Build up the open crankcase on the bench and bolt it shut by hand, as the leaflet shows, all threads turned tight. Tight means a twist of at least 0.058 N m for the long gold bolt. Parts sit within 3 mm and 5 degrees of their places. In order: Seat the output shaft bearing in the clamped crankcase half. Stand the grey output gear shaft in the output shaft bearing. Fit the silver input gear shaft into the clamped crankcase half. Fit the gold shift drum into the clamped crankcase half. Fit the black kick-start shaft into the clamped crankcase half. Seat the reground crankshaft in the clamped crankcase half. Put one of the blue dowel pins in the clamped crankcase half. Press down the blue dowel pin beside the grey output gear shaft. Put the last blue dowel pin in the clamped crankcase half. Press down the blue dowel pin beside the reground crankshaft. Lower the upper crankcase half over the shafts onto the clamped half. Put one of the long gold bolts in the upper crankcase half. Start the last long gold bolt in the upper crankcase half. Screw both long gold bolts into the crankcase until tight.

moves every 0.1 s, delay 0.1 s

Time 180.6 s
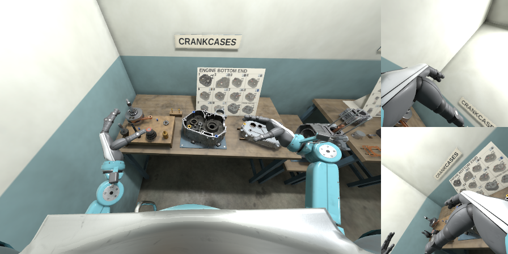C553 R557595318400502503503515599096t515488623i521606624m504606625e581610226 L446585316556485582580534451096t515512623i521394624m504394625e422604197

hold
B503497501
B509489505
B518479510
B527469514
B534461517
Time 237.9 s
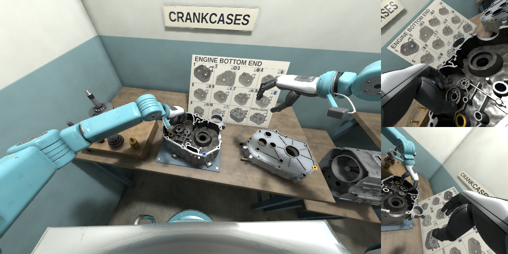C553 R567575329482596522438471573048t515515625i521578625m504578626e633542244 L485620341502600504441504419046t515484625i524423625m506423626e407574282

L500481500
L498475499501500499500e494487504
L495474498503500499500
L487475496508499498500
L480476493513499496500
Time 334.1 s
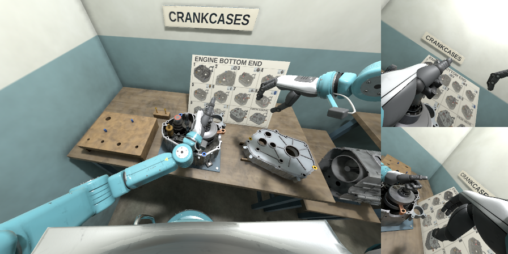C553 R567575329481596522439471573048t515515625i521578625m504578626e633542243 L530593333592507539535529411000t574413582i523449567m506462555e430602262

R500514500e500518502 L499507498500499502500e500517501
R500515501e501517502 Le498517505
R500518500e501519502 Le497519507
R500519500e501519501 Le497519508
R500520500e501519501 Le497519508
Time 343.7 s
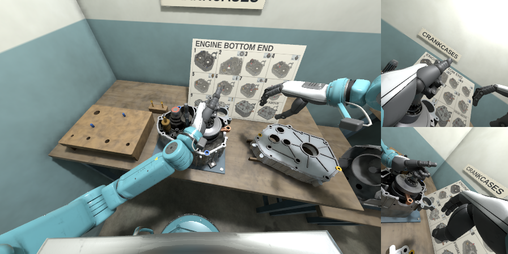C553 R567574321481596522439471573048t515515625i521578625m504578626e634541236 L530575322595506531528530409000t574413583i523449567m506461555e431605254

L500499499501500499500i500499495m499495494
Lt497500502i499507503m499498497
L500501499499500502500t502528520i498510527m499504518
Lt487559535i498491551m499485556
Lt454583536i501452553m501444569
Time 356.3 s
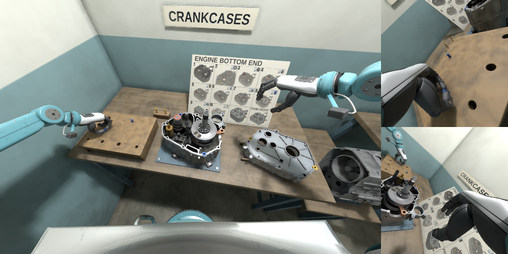C553 R567575329481596522438471573048t515515625i521578625m504578626e631552244 L393630340500600500448500415000t518466606i519444609m506457574e372558254

Lt501498498i501502498m500500497
Lt501496498i501504498m500500497
L500497500m500500497
L500493500t500497499m500500497
L504486501m500500497
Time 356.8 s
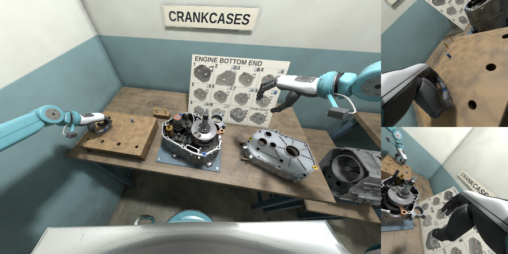C553 R567575329481596522438471573048t515515625i521578625m504578626e631552244 L393629340500600500448500415000t518465606i519445608m506457571e372558254

L511478502t500496499i500504499m500500497
L521472505i500505498m500500497
L532470508m500500497
L540471510
L544474511m500499498
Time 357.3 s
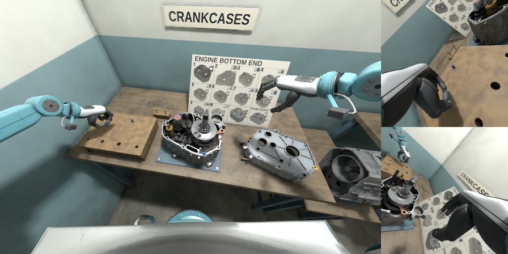C553 R567575329481596522438471573048t515515625i521578625m504578626e631552244 L399619342500600500448500415000t518465606i519445608m506456566e372554255

L546477512
L547480512e513498525
L548483513e515498526
L549485512
L550488512
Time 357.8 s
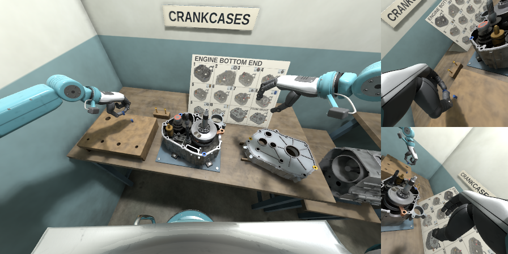C553 R567575329481596522438471573048t515515625i521578625m504578626e631552244 L425606348500600500448500415000t518465606i519445608m506455564e377553265

L550490511
L551493511
L551496510
L552499509e531502526
L551502508e533501525
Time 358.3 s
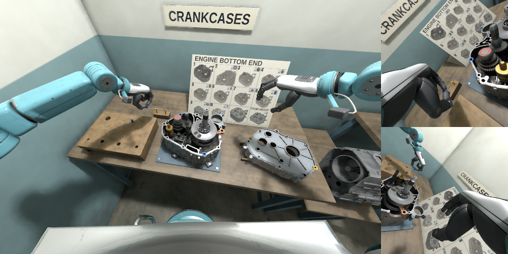C553 R567575329481596522438471573048t515515625i521578625m504578626e631552244 L452601354500600500448500415000t518465606i519445608m506455564e391555280

L551506506
L551511505
L547516503
L539520501
L528521499
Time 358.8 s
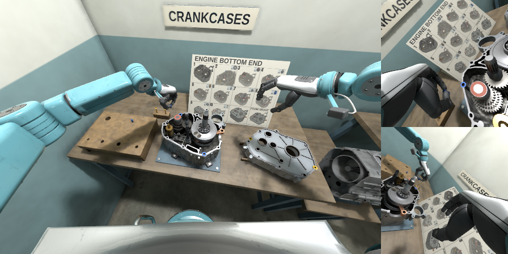C553 R567575329481596522438471573048t515515625i521578625m504578626e631552244 L479605357500600500448500415000t518465606i519445608m506455564e409558291

L516518499m500499499
L507511499
L502506500
hold
L500501500
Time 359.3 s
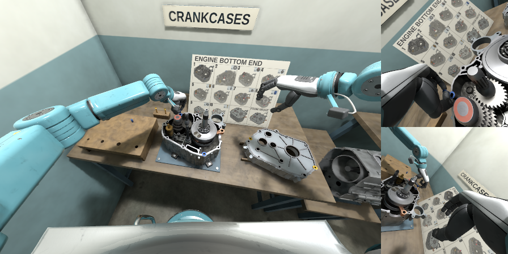C553 R567575329481596522438471573048t515515625i521578625m504578626e631552244 L487613357500600500448500415001t518465606i519445608m506455563e416562292

hold
hold
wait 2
L499501500501500498500
L499503500501500497500
L499506500501500498500
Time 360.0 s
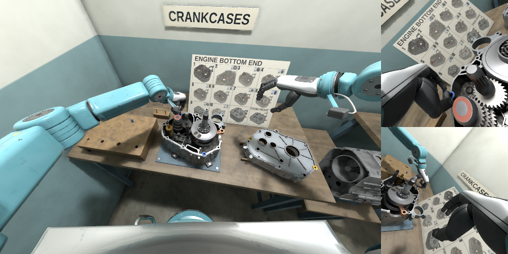C553 R567575329481596522438471573048t515515625i521578625m504578626e631552244 L487614357501600501448501415001t518465606i519445608m506455563e415563292

L500507500
L500507500
L501506500
L500506500
L500506500
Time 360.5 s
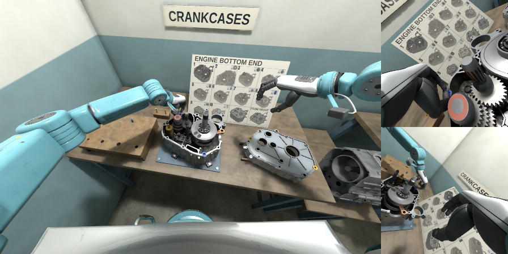C553 R567575329481596522438471573048t515515625i521578625m504578626e631552244 L487617357503600502448503415001t518465606i519445608m506455563e415565291

hold
L500502500
hold
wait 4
Lt500498499i500502499
Lt501500500i500501500
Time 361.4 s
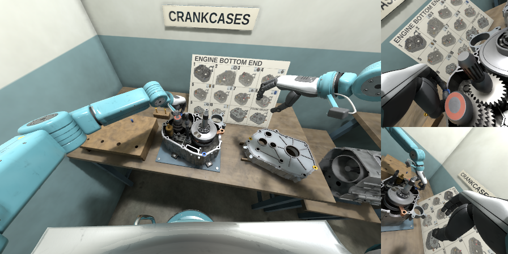C553 R567575329481596522438471573048t515515625i521578625m504578626e631552244 L487618357503600502448503415001t518465606i519445608m506455563e416566291

Lt500501500i500499500
Lt500502500i500498500
Lt500503500i500497500
Lt500503500i500497499
Lt500504500i499493499m500501504
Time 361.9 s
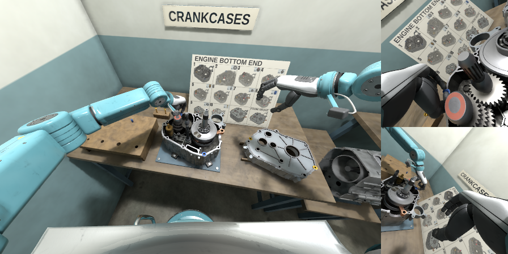C553 R567575329481596522438471573048t515515625i521578625m504578626e631552244 L487618357503600502448503415004t518467606i519443609m506455563e416566291

Lt500502500m500502507
Lt499500500i499496500m500502507
Lt500499500m500500506
L500497500m500500504
L500490500499500501500
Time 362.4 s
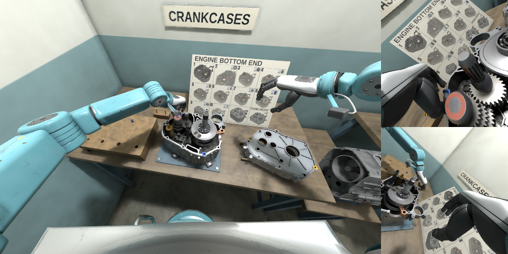C553 R567575329481596522438471573048t515515625i521578625m504578626e631552244 L487618357503600502448503415009t517470606i518436608m506456571e416566291

L502486503499500502500m500500502e503488506
L505487506499501502500
L506494508
L505502506499500501500
L502508503
